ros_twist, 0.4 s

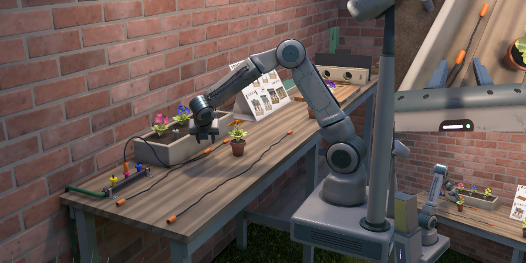R 591 29 70, 28 -58 -76, -90 -44 0, 45. Base. Camera -313 1516 681, 51 -80 -31, -85 -52 -4

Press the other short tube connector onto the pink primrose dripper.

twist: {linear: {x: 0.005, y: -0.019, z: -0.004}, angular: {x: 0.00, y: 0.00, z: 0.07}}
gripper: {position: 0.007}
cmd_vel: {linear: {x: 0.000, y: 0.000}, angular: {z: 0.000}}
